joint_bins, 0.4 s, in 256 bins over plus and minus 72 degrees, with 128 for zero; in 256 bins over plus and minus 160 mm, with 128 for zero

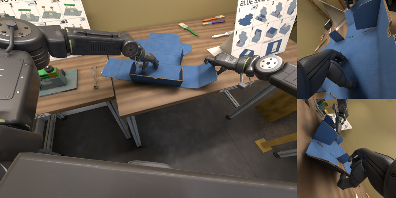R joints 77 69 -89 99 132 -22 -72, 572 -236 69, 46 25 -85, 38 81 45, 25, tips 15 15 89, 13 68 91, 5 36 62, -9 34 55, -18 33 50. L joints 97 29 -115 86 95 -31 4, 584 44 15, 2 -1 -100, -61 79 -1, 61, tips 12 -3 104, 17 -76 105, 3 -76 105, -10 -76 102, -23 -76 91. Torso joints 689. Base. Head 6 57. Camera 117 4 466, 54 6 -84, 10 -99 0

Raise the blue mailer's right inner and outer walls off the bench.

173 107 86 133 72 126 209 85 128 126 129 128 128 128 128 128 128 128 128 128 128 128 128 128 128 128 128 128 128 128 199 128 127 128 128 128 128 128 128 128 128 128 128 128 128 128 128 128 128 128 128 128
